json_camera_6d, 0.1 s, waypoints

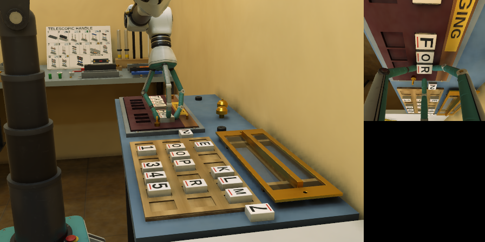R -43 -15 1171, 9 99 -11, 94 -12 -31, 40, tips 0 -29 199, 24 16 199, -19 11 197. Base. Camera 360, 0 -96 -29
{"arm": {"position": [-0.043, -0.015, 1.171], "rotation": [0.319, 0.078, 0.944, 0.944, -0.119, -0.309], "gripper": 0.040, "thumb": [0.000, -0.029, 0.199], "index": [0.024, 0.016, 0.199], "middle": [-0.019, 0.011, 0.197]}, "base": [0.000, 0.000, 0.000]}

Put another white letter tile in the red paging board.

{"arm": {"position": [-0.043, -0.014, 1.172], "rotation": [0.319, 0.078, 0.944, 0.944, -0.118, -0.309], "gripper": 0.045, "thumb": [0.000, -0.032, 0.199], "index": [0.027, 0.017, 0.199], "middle": [-0.021, 0.012, 0.197]}, "base": [0.000, 0.000, 0.000]}
